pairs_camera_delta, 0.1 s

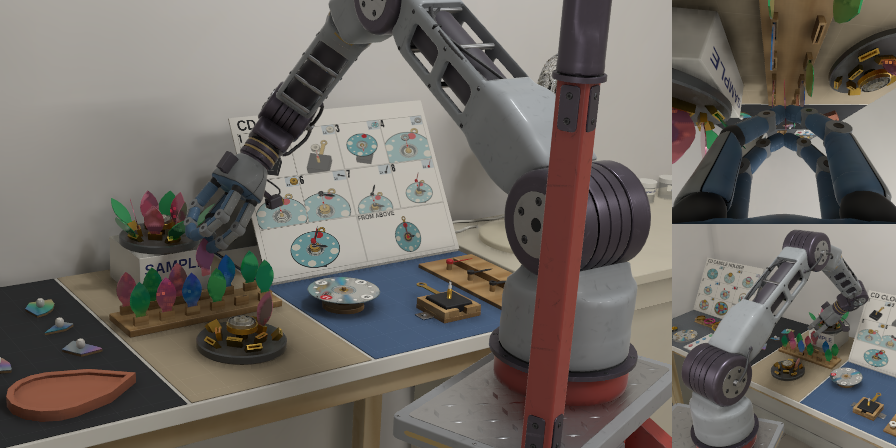R -212 22 1787, -53 82 -21, 64 23 -74, 0, tips 18 -4 146, 18 8 145, -18 4 146, -18 -6 145. Base. Camera 1516, 4 -95 -30

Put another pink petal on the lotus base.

position x=+2 y=-13 z=-46 rotation rx=+1.9 ry=-12.4 rz=-9.4 thumb thumb_x=+0 thumb_y=+15 thumb_z=-9 index index_x=+0 index_y=-23 index_z=-13 middle middle_x=+0 middle_y=-22 middle_z=-13 ring ring_x=+0 ring_y=+22 ring_z=-13 | base forward=+0 left=+0 turn_left=+0.0
